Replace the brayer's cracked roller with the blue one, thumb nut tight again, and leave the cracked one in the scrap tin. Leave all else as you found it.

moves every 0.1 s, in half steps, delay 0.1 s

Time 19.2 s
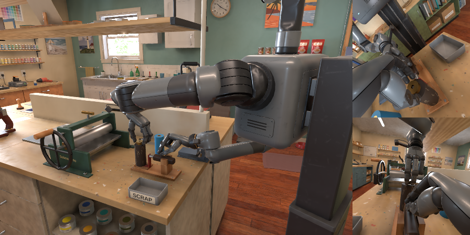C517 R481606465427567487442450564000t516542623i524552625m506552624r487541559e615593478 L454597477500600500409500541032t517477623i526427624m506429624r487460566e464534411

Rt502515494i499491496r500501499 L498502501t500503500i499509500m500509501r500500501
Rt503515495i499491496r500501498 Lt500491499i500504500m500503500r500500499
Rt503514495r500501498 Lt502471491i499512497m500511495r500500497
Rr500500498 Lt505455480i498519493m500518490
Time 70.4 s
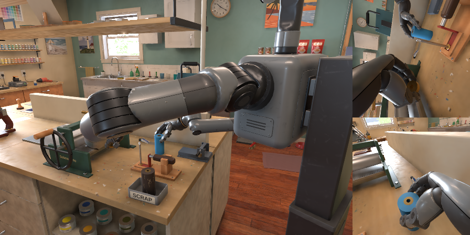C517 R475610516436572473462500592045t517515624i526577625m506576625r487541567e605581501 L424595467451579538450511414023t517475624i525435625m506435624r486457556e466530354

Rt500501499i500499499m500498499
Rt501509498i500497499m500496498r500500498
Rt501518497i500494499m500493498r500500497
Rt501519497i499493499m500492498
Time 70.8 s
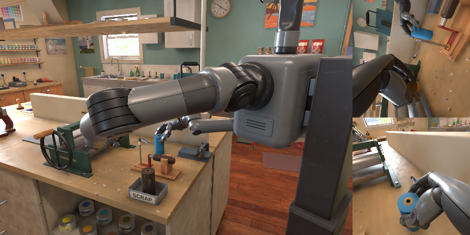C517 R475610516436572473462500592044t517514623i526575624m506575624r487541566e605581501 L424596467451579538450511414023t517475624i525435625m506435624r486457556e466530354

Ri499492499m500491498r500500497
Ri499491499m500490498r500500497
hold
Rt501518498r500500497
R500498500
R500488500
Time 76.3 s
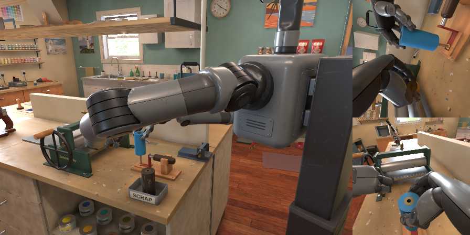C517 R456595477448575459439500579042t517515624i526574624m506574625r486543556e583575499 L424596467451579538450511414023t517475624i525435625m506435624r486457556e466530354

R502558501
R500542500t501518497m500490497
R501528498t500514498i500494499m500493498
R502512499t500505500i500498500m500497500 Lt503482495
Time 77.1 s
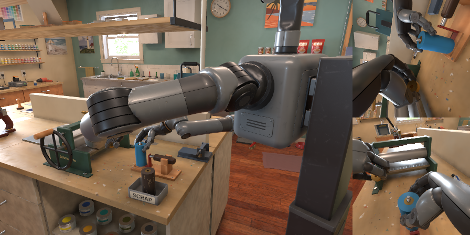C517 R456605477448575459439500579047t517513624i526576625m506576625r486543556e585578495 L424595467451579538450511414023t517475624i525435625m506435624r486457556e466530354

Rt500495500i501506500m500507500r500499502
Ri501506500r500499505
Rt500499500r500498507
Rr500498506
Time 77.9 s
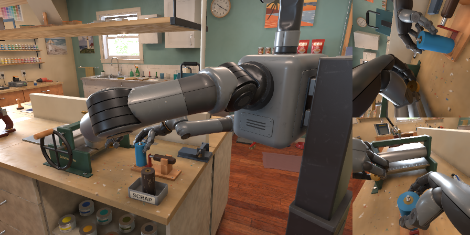C517 R456606477448575459439500579056t517510624i527583625m506583625r487540566e585578495 L424595467451579538450511414023t517475624i525435625m506435624r486457556e466530354

R501490502t500495500i501505500m500505500e499494510 Lt503474492i499514496m500510496r500500501
R503478503e500490515 L502500501500498500500t503471490i499516495m500512495
R507458504 L505498504502490494500
R513442506502500501500 L511496505503482488500
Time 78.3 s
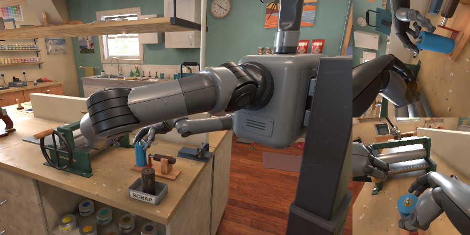C517 R457601478448575459439500579065t517506624i527587625m506588625r487540567e585577498 L425595467451579537453512413022t517474624i525435625m506435624r486457557e466530354

R532440496507498504500i500501500 L515494504506472485500
R548446482512498509500t500502500i500497500m500497500 L519492507507464481500
R564470464519496514500t500504500i499495500m500495500e553520504 L528492512511454476500
R574494450524496517500e564526495 L530488512512446472500
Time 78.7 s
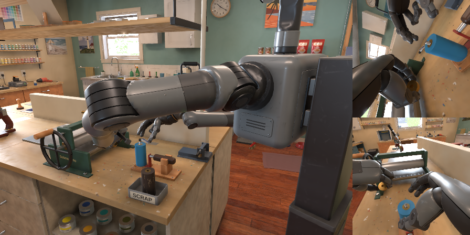C517 R466590474444575465438489578062t517507624i527585625m506586625r487540567e592578500 L429594469454584530480523405022t517474624i525435625m506435624r486457557e465524355

R574514448530496521500t500504500i500495500m500495500e571532484 L530488510512440472500e492454523
R565526453533494522500t500504500i500495500m500495500e570530478 L528490510509438474500
R545534465532494521500i500495500m500494500e556524478 L529496508507438473500
R525538478526494518500t500504500i500495500m500494500e538516481 L528494510509438474500
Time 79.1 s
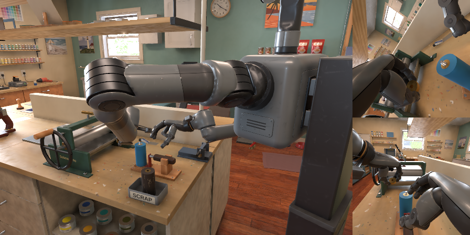C517 R480594466433572481440462570051t517512624i526579625m506579625r487540567e606584497 L435592471462591518529531409022t517474624i525435625m506435624r486457557e463517360

R509534490519496514500t500504500i500495500m500494500e522510487 L530494512507438473500
R501524496512496509500t500504500i500495500m500494500 L530494512507436475500
R500512500505498504500t500504500i500495500m500494500 L530492512504436476500
R502506501t500504500i500495500m500494500 L530492512504436478500
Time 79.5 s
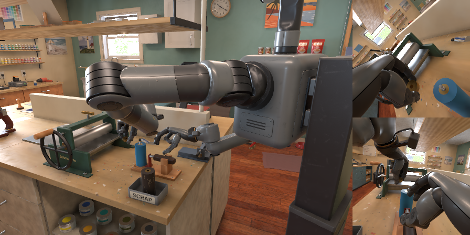C517 R480599465428568487441451565040t517516624i526573625m506572625r487540567e609586495 L442591473475596509573525436022t517474624i525435625m506435624r486457557e460520368

R502500499500500500500t500505500i500495500m500494500 L530490512503436480500
Rt500505500i500495500m500494500 L530492512503436480500e492518568
R500500500t500505500i500495500m500494500 L527492514501436480500e495516571
Rt500505500i500495500m500494500 L527492514499436479500e499516572
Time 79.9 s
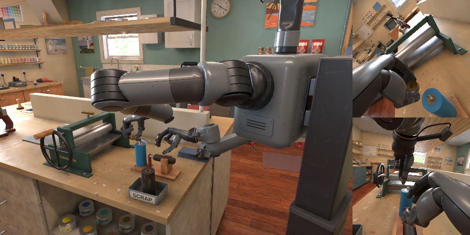C517 R481599465428568487441451565028t517521624i525567625m506565625r487540567e610586495 L448590475487599503597513479022t517474624i525435625m506435624r486457557e458524382

Rt500506500i500495500m500494500 L526492511499444481500e502508563
Rt500506500i500495500m500494500 L522494510498452485500e503500557
Rt500506500i500495500m500494500 L514494508499464489500e503502540
Rt500506500i500495500m500494500 L509496505498478493500
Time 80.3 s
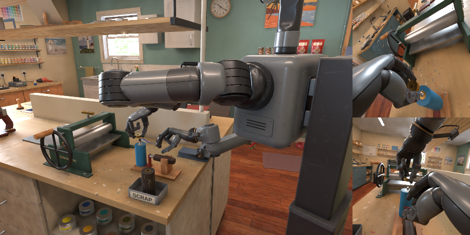C517 R481600465428568486441451565015t517528624i525561625m506557625r487540567e609586495 L453589477498600500599502515022t517474624i525435625m506435624r486457557e458525393

Rt500506500i500495500m500494500 L504498501499490496500
Rt500506500i499495500m500495499
Rt500506500i499494500m500497499 L500500500
Rt500506500i499494500
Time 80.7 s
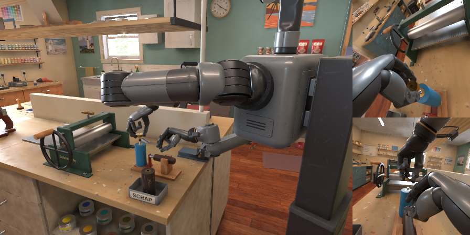C517 R481599465428568487441451565002t517535624i524555625m506551625r487540567e609586495 L454589477500600500598500519022t517474624i525435625m506435624r486457557e459525394

Rt500506500
Rt500506499 L500506500
Rt500508497i500496498m500497498r500500499 L501512498
Rt501515495i499492497m500494497r500500497 L501518498
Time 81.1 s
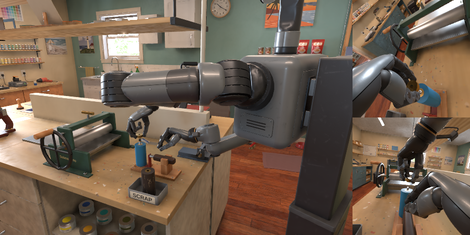C517 R481599465428568487441451565000t517540624i524552625m506551624r487540567e609586495 L454590477500600500598500519022t517474624i525435625m506435624r486457557e459526394

Rt502518492i499490495m500492495 L502518499
Rt501510497i500494498m500496499r500500497 L502518499
Rt501501499i500498499m500500501r500500497 L502516501
Rr500500497 L500512500
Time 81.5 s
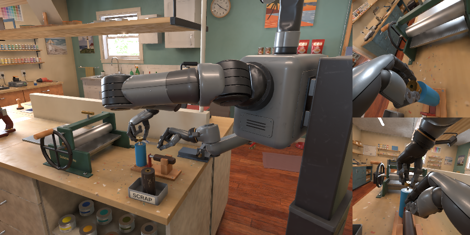C517 R481599465428568487441451565000t517542623i524552625m506549624r487540563e609586495 L454594477500600500598500519022t517474624i525435625m506435624r486457557e459528395

Rt500501499i500498499r500500497 L501508498
Rm500500499r500501498 L501506498
Rr500501500 L500506500
hold
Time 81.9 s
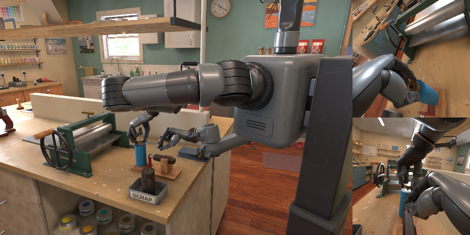C517 R481599465428568487441451565000t517540623i524552625m506550624r487541560e609586495 L454596477500600500598500519022t517474624i525435625m506435624r486457557e459529395

hold
L500502500t504474491r500500499
R500502500t501503499i500497499 L500506500500508500500t504476492i499514495m500510495
R500510500 L500506500500546500500t504478494i499513496m500509496
R500522500 L501504498501586498500t503479494i499512496e492472429
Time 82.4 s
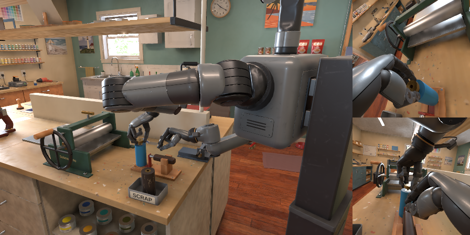C517 R481600465428568487441451565000t517541623i524552625m506550624r487541561e610586495 L454596477500600500600500505023t518474624i525435625m506436623r486457556e459528392

R498530499 L501504496501608498500t502480495m500507498
R498534499t500503500 L503506497501614498500t501481495i499511497
R500530500 L503506497501614498500e507464421
R502524501 L503504497501610498500t501482495
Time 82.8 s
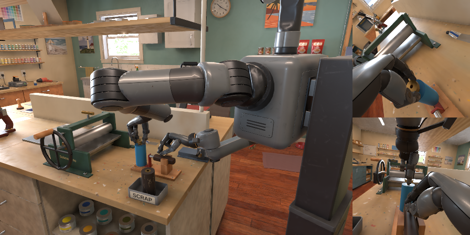C517 R481606465428568487442451564000t517541623i524552625m506550623r487541561e610587493 L454596477500600499572500431023t518474624i525434625m506435624r486457556e459520374

Ri500498499 L502506499501598498500e507460467
R499520504t501508497i500494498m500496499 L502506499501584498500
R497520503t501505498m500494499 L501506496501574498500t502484496
Ri499494499 L499506498501566498500
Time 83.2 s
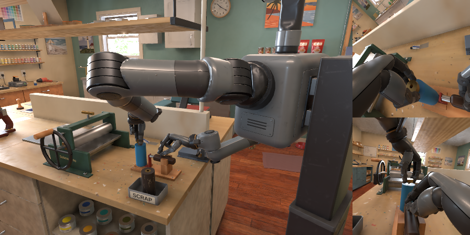C517 R481606464427567487442450564000t516542623i524552625m506551623r487541561e611587492 L454596476499600500516500401023t517474624i525434625m506434624r486457556e460513371

Rr500500501 L497506497499558498500
L497506497499554498500
Rm500495499 L498506499499556498500
L498506499498566499500e493544517
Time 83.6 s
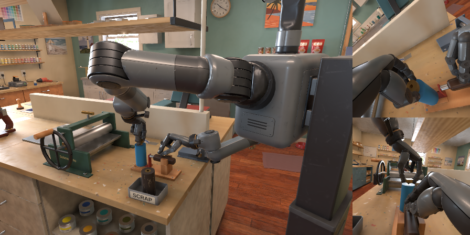C517 R481606464427567487442450564000t516541623i524551625m506551624r487541562e611587492 L454596476499600500474500403023t517474624i525434625m506435624r486457556e459510376

L498506499499578498500e491568526
Rt501505499 L498504499499588498500
Rt501503499i500497499m500496499 L498504501499600498500
L498504501499608498500e503536594
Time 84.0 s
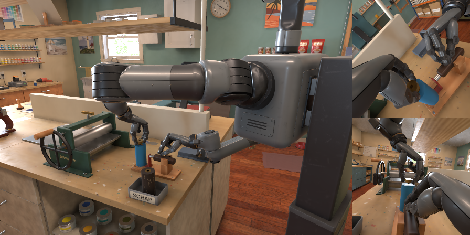C517 R481606465427567487442450564000t516541623i524551625m506551624r487541562e611587492 L454596476499600500421499439023t517474624i525434625m506435624r486457556e458522385

Rt501506498i500496498m500495499 L496504501499612498500
Rt501506498 L495504503500614500500t501489497i500507498m500505498
L495502503500612500500t500497500i500502500m500501500
L495502503498584499500t500501500i500499500m500499500e523504577
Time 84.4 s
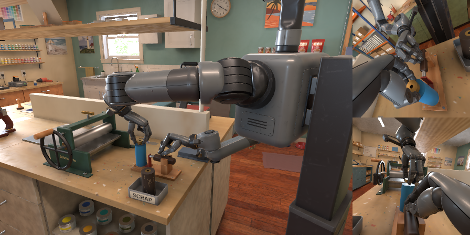C517 R481606465427567487442450564000t516540623i524550624m506551624r487541562e611586492 L454596476500600501402500517024t517475624i525434625m506435624r486457556e461528406

L495502503498502501500t500501500i500499500m500498500
L496502501497426503500t500501500i500498500m500498500
L495502496498392501500t500502500i500498500m500497500e475488408
L495502496500386500500t500506499i501492499m500493500r500501503
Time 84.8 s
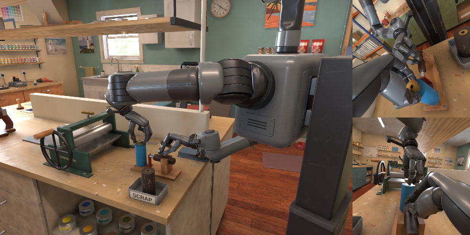C517 R481606465427567487442450564000t516540623i524549624m506550624r487541562e611587492 L454596476499600500401499485029t517477624i525432625m506432624r486457556e459526399

L498502499500386500500i501493499r500501505e487468395
L499502502500390500500t500503500m500495500r500501505
L498502501502402501500i500499500r500501505
L498502499502414501500r500501505e507450444
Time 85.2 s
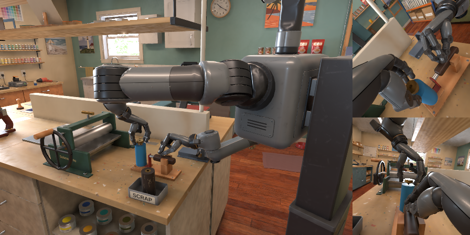C517 R481606465427567487442450564000t516540623i524549624m506550624r487541562e611587493 L454596476499600499441499419040t517482624i526425624m506426624r487458561e458519379

Re499498502 L498502501502422501500t500499500r500501505
L497500503502430501500
L499500502502438499500e505490472
L502502501502442499500e503522466
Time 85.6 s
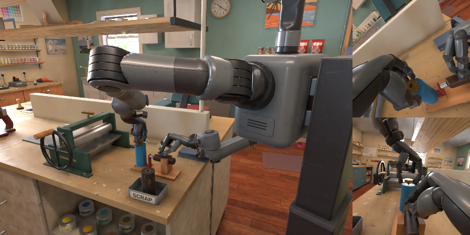C517 R481606465427567487442450564000t516540623i524549624m506550624r487541562e610587493 L454596476500600499490499401039t517481624i526425625m506426624r487459566e460511373

L501502502500438500500e502550463
L501502504500428500500e501568473
L496502505502420501500
L495500505501408502500
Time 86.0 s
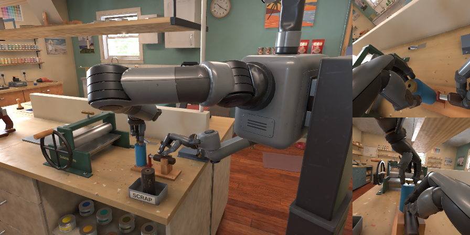C517 R481606465427567487442450564000t516540623i524549624m506550624r487541562e610587493 L455596476500600499540499409039t517481624i526425625m506426624r487459566e460523367

L495500505499396502500
L496500505500390500500
L495500505499388502500t500498500i500501500m500501500
L495504503498388501500t500493500i499507500m500507500e503546594
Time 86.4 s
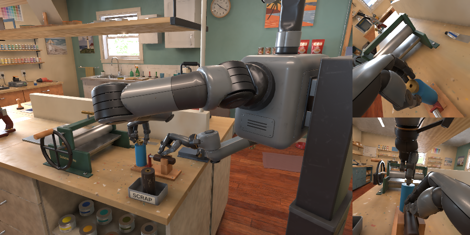C517 R481606465427567487442450564000t516540623i524549624m506550624r487541562e610587493 L454596476500600500594500466039t517481624i526425625m506426624r487459566e459534379

L496502505498392501500t500488500i499512500m500512500
L499502504498426501500t500499500i500501500m500501500
L499502502498470501500t500494499i500501499m500501499r500500499
Lt501489497i500504498m500504497r500500497
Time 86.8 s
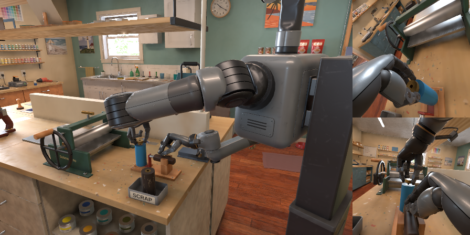C517 R481606465427567487442450564000t516540623i524549624m506550624r487541562e610587493 L454596476499600501598500519027t517474624i526431624m506431624r487459566e461540392

Lt501482495i499509498m500509497
Lt501485496r500500497
Lr500500497
L495502503t501485496
L493504502r500500497
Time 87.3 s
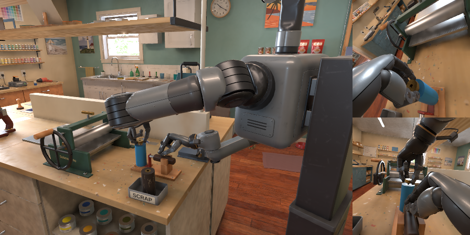C517 R481606465427567487442450564000t516540623i524549624m506550624r487541562e610587493 L454596476499600500598501519024t517473623i525432624m506433624r487459562e461540393

L493504502r500500497
hold
Lr500499497
hold
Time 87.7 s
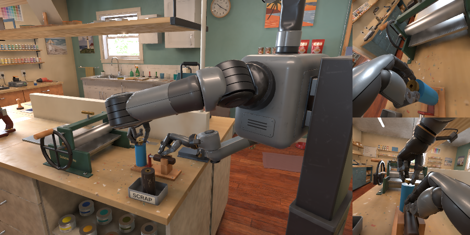C517 R481606465427567487442450564000t516540623i524549624m506550624r487541562e610587493 L454596476499600500598501519024t517473623i525433624m506433624r487459559e461540393

L495504503501512498500
L495504503501554498500r500499499e489472456
L496504501501594498500
L496504499501610498500
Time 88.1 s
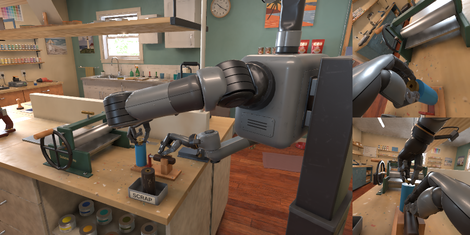C517 R481606465427567487442450564000t516540623i524549624m506550625r487541562e610587493 L454596477500600500598500482024t517473623i525433624m506433624r486458557e459535384

L496506499501614498500e500452409
L498506501501614498500
L498506501501610498500
L498506501502596499500e502452471
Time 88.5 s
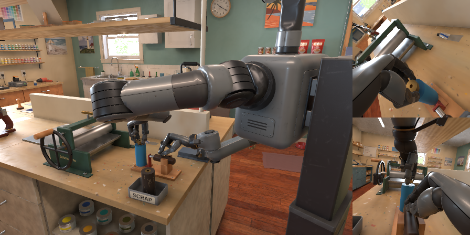C517 R481606465427567487442450564000t516540623i524549624m506550625r487541562e610587493 L454596476500600499562499421024t517473623i525433624m506433624r486458556e460526369

L496506499502584499500
L496506501501576498500
L496506501501570498500
L494506500501566498500
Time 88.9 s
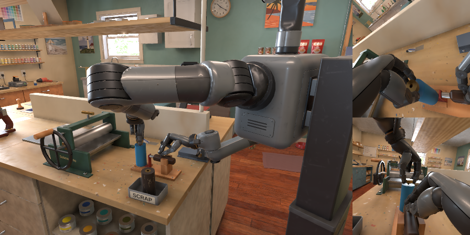C517 R481606465427567487442450564000t516540623i524549624m506550625r487541562e610587493 L454596476499600500505500400024t517473623i525433624m506433624r486458556e460517369

L496506501499564498500
L495506503498572499500e492540529
L495506503498584499500e494566536
L495506503501594498500
